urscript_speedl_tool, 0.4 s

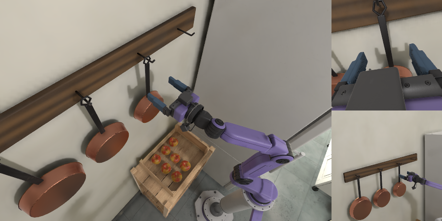R -4 437 396, -74 -5 67, 67 0 74, 94. Camera 1966, 2 82 57, 100 -2 0

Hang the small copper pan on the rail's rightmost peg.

speedl(in_tool([0.021, -0.002, 0.040, 0.00, 0.00, 0.00]), a=5)
rq_move(101)
